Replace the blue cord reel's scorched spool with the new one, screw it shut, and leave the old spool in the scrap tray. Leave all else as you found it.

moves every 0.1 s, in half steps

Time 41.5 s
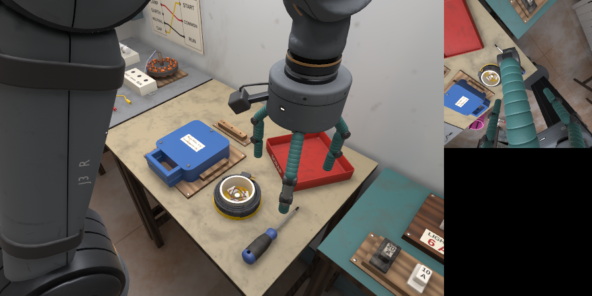C543 R525585325501600500568499426128e477497293

hold
B495500500
B482500500
B469500500
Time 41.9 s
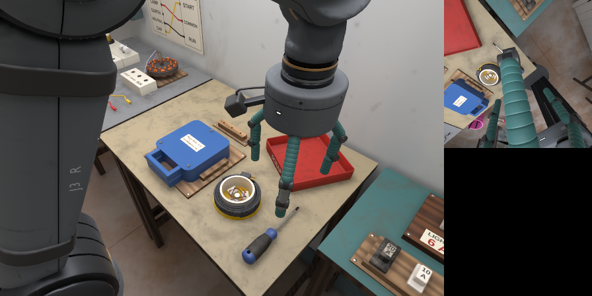C543 R522585322500600500568499426128e475497291

B464500500
B470500500
hold
hold
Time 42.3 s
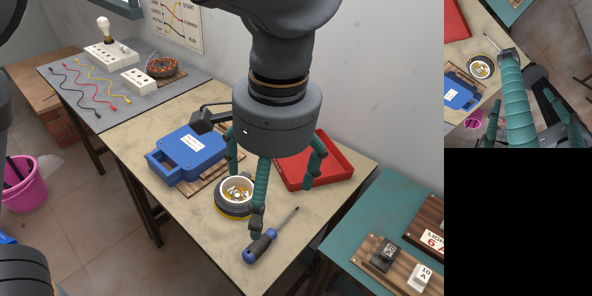C543 R513584314502600501568499426128e466497283

hold
hold
hold
hold
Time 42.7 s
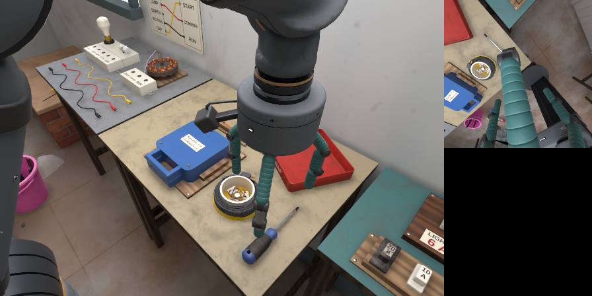C543 R514585315501600500568499426128e467497284

hold
hold
hold
hold
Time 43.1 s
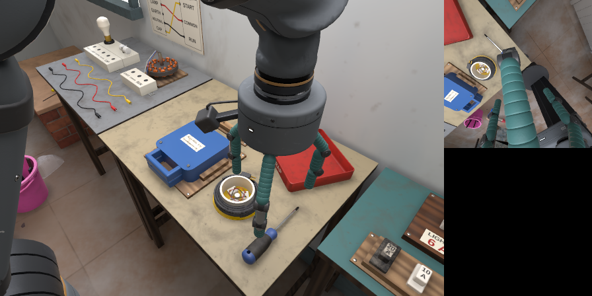C543 R514585315501600500568499426128e467497284

R522506506503524498490
R544514513505548496477
R560520518506564495500
R567522521509572496467
